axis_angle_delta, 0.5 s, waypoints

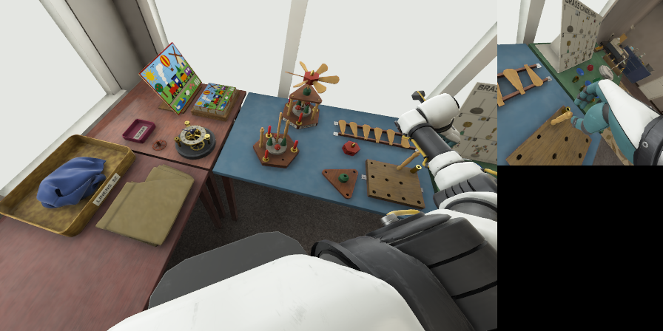R 274 -798 180, -3 -8 -100, -25 -97 9, 24, tips 15 27 124, 24 66 125, 6 67 126, -10 40 66, -22 39 60. Base. Camera 57 -31 732, 52 -18 -83, -32 -95 0

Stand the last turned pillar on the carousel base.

position: -0.3 -0.3 -0.3; rotation: -0.74 -0.14 -0.66 0.3; gripper: 2.4; thumb: 0.0 0.0 0.1; index: 0.0 0.0 0.0; ring: 0.0 0.0 -0.1; little: 0.0 0.0 0.0
base: 0.0 0.0 0.0
